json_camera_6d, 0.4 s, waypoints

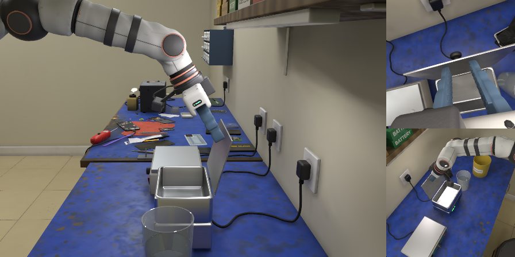R 50 5 789, 49 83 25, 5 26 -96, 33. Camera 446, 1 -97 -26
{"arm": {"position": [0.050, 0.005, 0.789], "rotation": [0.869, -0.487, -0.088, 0.047, 0.259, -0.965], "gripper": 0.033}}

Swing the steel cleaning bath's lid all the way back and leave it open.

{"arm": {"position": [0.015, -0.019, 0.780], "rotation": [0.870, -0.485, -0.087, 0.047, 0.257, -0.965], "gripper": 0.096}}
